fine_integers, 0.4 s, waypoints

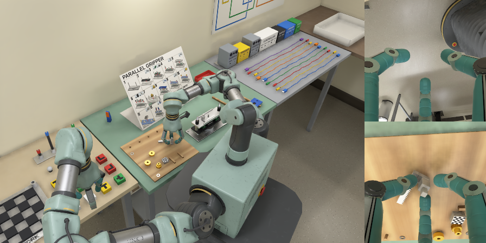R 425 -231 36, 0 1 -100, -67 74 0, 28, tips 0 -21 146, 19 11 146, -19 11 146. L 353 321 298, 0 0 -100, 0 -100 0, 50, tips 0 33 147, 29 -16 147, -29 -17 146. Base. Camera -174 647 1130, 39 -63 -67, -84 -55 3
42488,-23063,3639,-11302,29285,69,2756,0,-2149,14609,1919,1105,14645,-1889,1070,14625,35344,32138,29820,-31411,-12,34,5013,0,3319,14682,2858,-1634,14663,-2866,-1651,14615,0,0,0

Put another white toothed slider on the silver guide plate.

42570,-23022,3476,-11326,29356,-57,1994,0,-1749,14609,1519,905,14645,-1489,871,14625,35288,32079,29859,-31408,-5,18,5054,0,3340,14688,2892,-1644,14672,-2873,-1659,14598,-3,-11,-3
